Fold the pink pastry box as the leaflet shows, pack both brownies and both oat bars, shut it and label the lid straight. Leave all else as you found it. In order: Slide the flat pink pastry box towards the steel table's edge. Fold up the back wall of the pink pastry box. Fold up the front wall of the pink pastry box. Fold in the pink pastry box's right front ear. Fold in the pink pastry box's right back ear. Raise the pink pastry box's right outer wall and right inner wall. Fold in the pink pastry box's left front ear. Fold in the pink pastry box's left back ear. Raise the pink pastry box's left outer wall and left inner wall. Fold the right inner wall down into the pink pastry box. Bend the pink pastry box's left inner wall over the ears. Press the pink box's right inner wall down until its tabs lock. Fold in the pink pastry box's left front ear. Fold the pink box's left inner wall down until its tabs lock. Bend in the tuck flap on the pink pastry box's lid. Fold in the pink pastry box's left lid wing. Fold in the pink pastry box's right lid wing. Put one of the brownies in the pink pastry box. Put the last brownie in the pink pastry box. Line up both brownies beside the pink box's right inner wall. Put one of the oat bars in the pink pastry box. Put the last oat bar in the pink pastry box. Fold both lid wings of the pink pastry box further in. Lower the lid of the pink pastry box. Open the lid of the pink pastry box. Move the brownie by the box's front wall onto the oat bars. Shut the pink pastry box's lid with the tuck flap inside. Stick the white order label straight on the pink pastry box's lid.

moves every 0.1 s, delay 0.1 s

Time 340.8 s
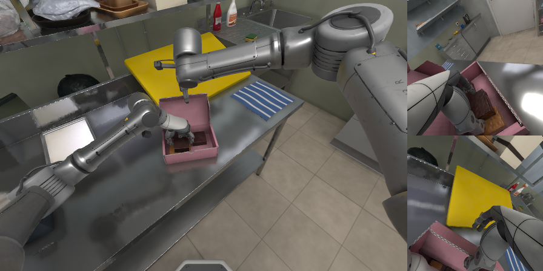C549 R484606394501600493485507599065t512510634i526591636m507591635r489543572e568536333 L480644365500600503402500481041t512489634i517410636m507453573r490456566e398612298 E500549

R502499496t500505500i500497500m500498500r500500497 L492472482501500500500t499504500i500495500m500500502r500500501
R501499496t500505500r500500497 L475480481501500499500m500500504r500501503
R501499496t500504500i500497500m500497500r500500497 L457488483501500499500m500500505r500501504e468495476
Rt500499500i500499500m500499500r500500502 L445493485501500498500m500500504r500501504
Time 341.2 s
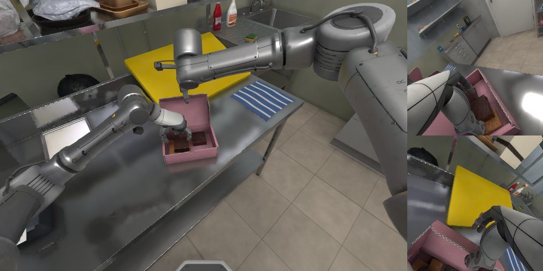C549 R485606393501600493485507599060t512513634i526589636m507589635r489543569e569536333 L475635360500600505402501480046t512492634i517406636m507453575r490456567e391610295 E500549

R501499497t500499500 L443494486501500498500
R503499490502499500500i500501500m500501500 L445495488501500498500
R506500481505498501500 L449495492501500497500m500500501
R508501476506497501500 L461496503499500495500
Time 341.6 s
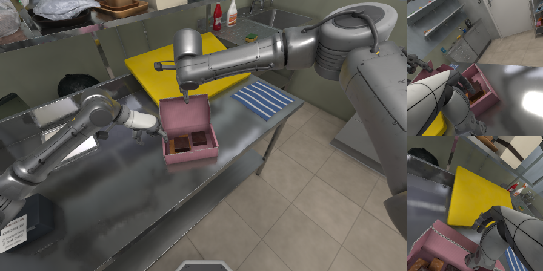C549 R485605391501600494485506599059t512513634i526588636m507588635r489543571e570535333 L453632355503600507402505480047t512493634i517406636m507453579r490457571e376606282 E500549

R508501475506497502500 L473497516497500493500
R507503477505498502500e514501498 L488500531496501490500
R506507477505499501500e509505499 L497502542495501488500
R505508477504499501500e509506499 L503502547494501487500
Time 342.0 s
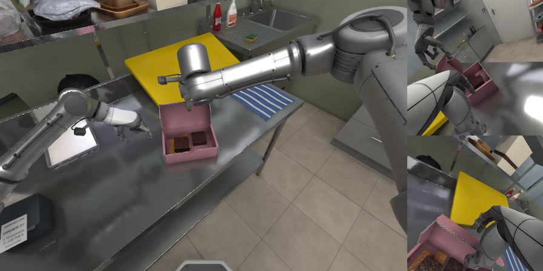C549 R487606382498600503481496598059t512513634i526589636m507589635r489543571e578536332 L441632361514599504403514481047t512493634i517406636m507453580r490457571e373603280 E500549

R505507477504499501500 L505502547493500487500
R504496483 L506502547494500487500
R503484490501500500500 L506502543495500488500
R501475497 L504501527497500493500
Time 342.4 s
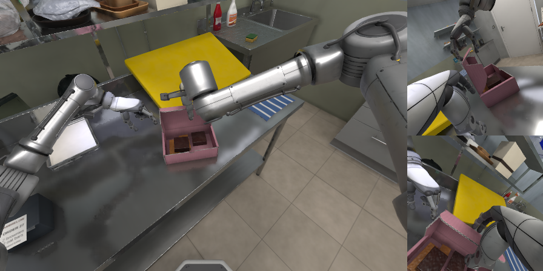C549 R489607374497600510481490598060t512513634i526589636m507589635r489543571e582536331 L443633382535593493408533479047t512493634i517406636m507453580r490457571e389601300 E500549

R499475502499500499500
R496481512497500499500
R492489521495500499500
R491496528493500499500e480496503
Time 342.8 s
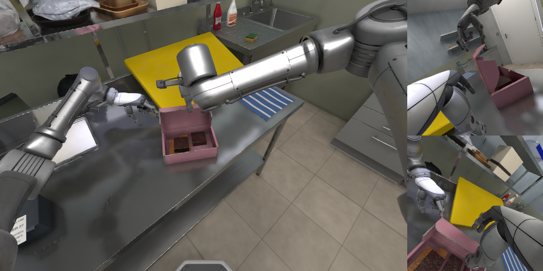C549 R488599376498600508481492598060t512513634i526589636m507589635r489543571e581532330 L444633387539592491409537479047t512493634i517406636m507453580r490457571e391600303 E500549

R491498529493500499500e479497503 L501500500500500500500
R495498519e486499502
R499498506
hold
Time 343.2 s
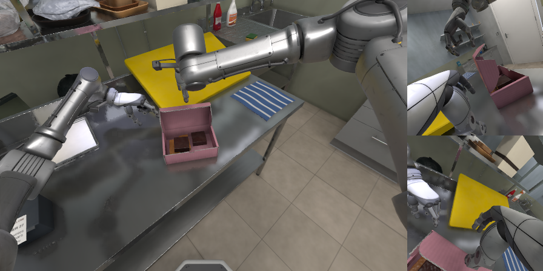C549 R485598386500600499481501598060t512513634i526589636m507589635r489543571e574530331 L444634387539592491409537479047t512493634i517406636m507453580r490457571e391600302 E500549

hold
hold
hold
R501500500
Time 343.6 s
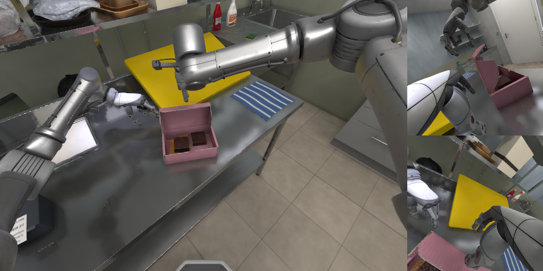C549 R485598386499600500481500598060t512513634i526589636m507589635r489543571e574530332 L444634387539592492409536479047t512493634i517406636m507453580r490457571e391600303 E500549

R501500499
R501500499
hold
hold
R501507501 L522502505498501504500t500499500
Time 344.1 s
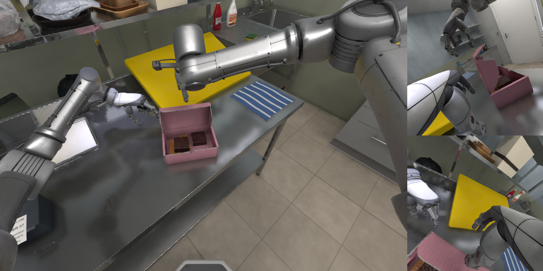C549 R484599386499600500481500598060t512513634i526589636m507589635r489543571e574531332 L444634387539592492409536479047t512493634i517406636m507453580r490457571e391600303 E500549

R500514503 L543506510496502509500t501495500i500504500
R501518503 L554507512495502511500t501492500i499507500
R503516501 L551506510496502511500t502490500i500510499
R503512490501501500500 L547506505497501510500t502490500i500511499
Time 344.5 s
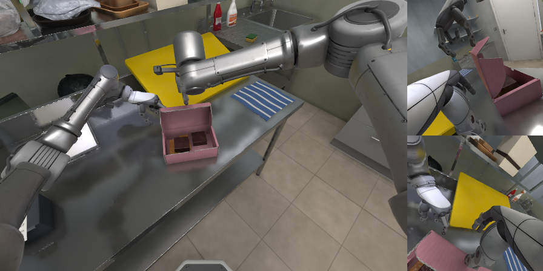C549 R484604388500600499481500598060t512513634i526589636m507589635r489543571e573534332 L457636390530594486406527479041t512488634i516409636m507453580r490457571e400599310 E500549

R504508480502501500500 L545506502498500510500t501491500i500511500
R505508474502500500500e510504499 L543505500499500510500t501493500i500510500
R506510472502500501500e510505499 L540505499499500509500t501494500i500504500
R506512471502500501500 L530505496500500506500t500499500i500503500
